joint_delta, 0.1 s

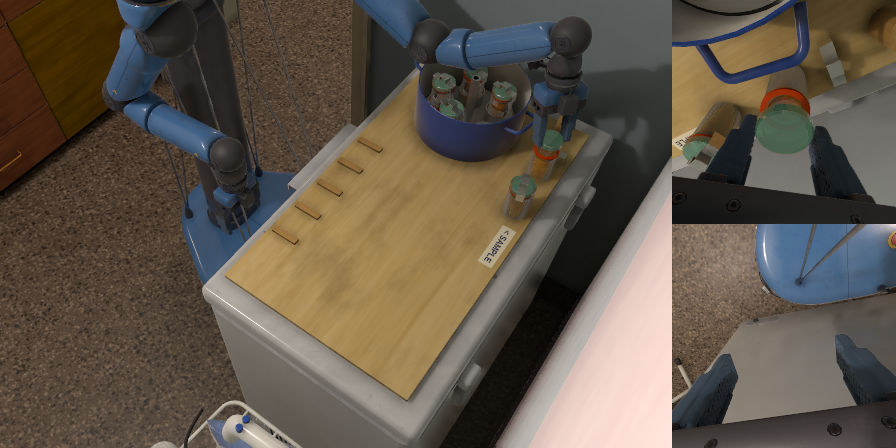R joints 0 -44 139 0 -95 0, 174 -215 718, 0 0 -100, 0 100 0, 94. L joints 2 55 68 10 -112 -37, 727 202 985, 18 -16 -97, 64 77 0, 52. Torso joints 571. Base. Camera 921 -814 2000, -35 46 -82, 80 59 -1

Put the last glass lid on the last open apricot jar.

L499498500499503500490 B500500500
